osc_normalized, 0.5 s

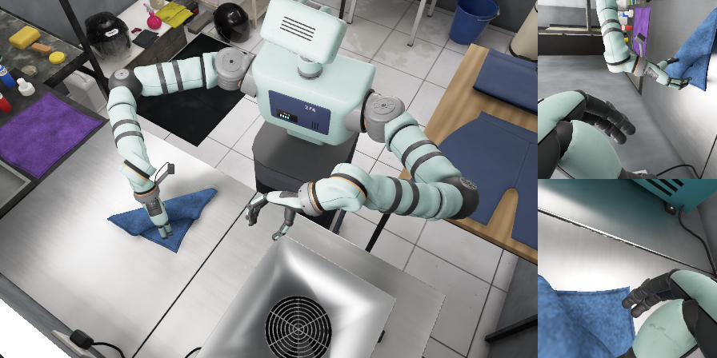R 526 -224 54, -15 -15 -98, 69 69 -21, 62, tips 13 1 105, 18 75 106, 3 75 105. L 529 94 307, 63 -21 -75, 19 98 -11, 43, tips 13 -11 104, 17 -67 105, 3 -67 105. Base. Camera 838 258 1051, -48 -24 -85, -43 90 -1

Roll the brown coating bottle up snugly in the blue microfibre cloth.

[-0.212, -0.213, 0.091, 0.316, -0.321, 0.000, -0.81, -0.001, -0.015, 0.000, 0.000, 0.029, 0.000, 0.000, 0.026, 0.000, -0.003, -0.003, 0.001, 0.000, 0.000, 0.000, -0.07, 0.000, 0.000, 0.000, 0.000, 0.000, 0.000, 0.000, 0.000, 0.000, 0.000, 0.000, 0.000]
